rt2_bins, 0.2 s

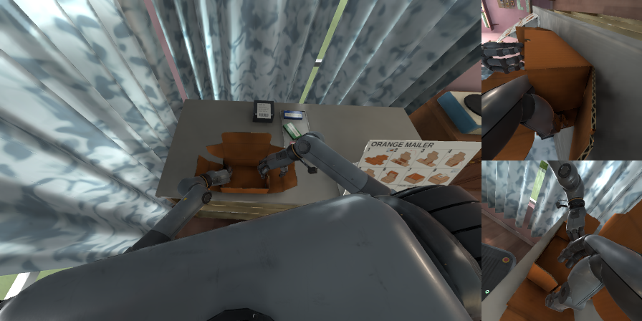R 342 -213 887, -11 5 -99, 25 97 2, 61, tips 17 8 124, 27 85 125, 6 85 125, -16 85 121. L 446 -14 812, 74 -20 -64, 27 96 0, 0, tips 14 -40 122, 24 -53 125, 6 -53 123, -13 -53 121. Base. Head -14 62. Camera 109 -16 1529, 46 -11 -88, -24 -97 0

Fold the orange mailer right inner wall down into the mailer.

0 130 108 146 131 100 124 94 128 128 128 128 128 128 128 128 128 128 128 128 128 128 128 128 128 128 254 128 128 128 128 128 128 128 128 128 128 128 128 128 128 128 128 128
